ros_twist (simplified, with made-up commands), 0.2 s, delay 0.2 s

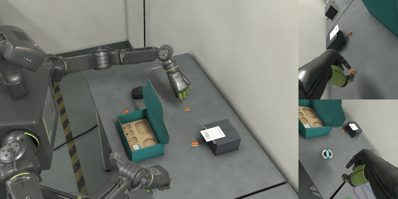R 450 -222 133, 0 1 -100, 76 65 0, 9, tips 15 30 125, 15 64 125, 6 44 74, -10 40 66, -21 39 60. L 608 290 73, 17 13 -98, -40 91 5, 7, tips 15 -31 124, 15 -63 125, 7 -43 74, -10 -40 66, -21 -39 60. Base. Camera 386 -915 1165, 5 74 -67, 100 -8 0

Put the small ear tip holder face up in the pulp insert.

right_twist: {linear: {x: 0.003, y: -0.002, z: -0.001}, angular: {x: 0.02, y: 0.00, z: 0.01}}
right_gripper: {position: 0.010}
right_thumb: {thumb_x: 0.000, thumb_y: 0.000, thumb_z: 0.000}
right_index: {index_x: 0.000, index_y: 0.000, index_z: 0.000}
right_middle: {middle_x: 0.000, middle_y: 0.000, middle_z: 0.000}
right_ring: {ring_x: 0.000, ring_y: 0.000, ring_z: 0.000}
right_little: {little_x: 0.000, little_y: 0.000, little_z: 0.000}
left_twist: {linear: {x: 0.037, y: -0.008, z: -0.056}, angular: {x: 0.00, y: -0.03, z: -0.12}}
left_gripper: {position: 0.008}
left_thumb: {thumb_x: 0.000, thumb_y: 0.000, thumb_z: 0.000}
left_index: {index_x: 0.000, index_y: 0.000, index_z: 0.000}
left_middle: {middle_x: 0.000, middle_y: 0.000, middle_z: 0.000}
left_ring: {ring_x: 0.000, ring_y: 0.000, ring_z: 0.000}
left_little: {little_x: 0.000, little_y: 0.000, little_z: 0.000}
cmd_vel: {linear: {x: 0.000, y: 0.000}, angular: {z: 0.00}}
